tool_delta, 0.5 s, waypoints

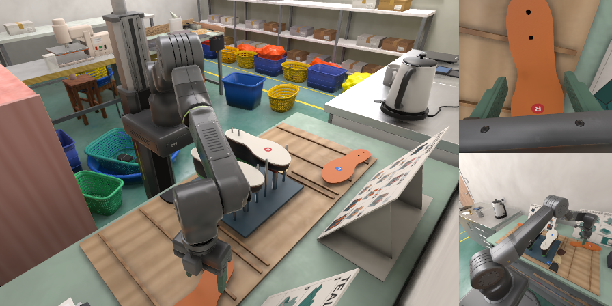R -71 577 366, 0 100 0, 88 0 -48, 71. Base. Camera 650, -2 56 83, 100 3 0

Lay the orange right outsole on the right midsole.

R499501545500500500500 B500500500
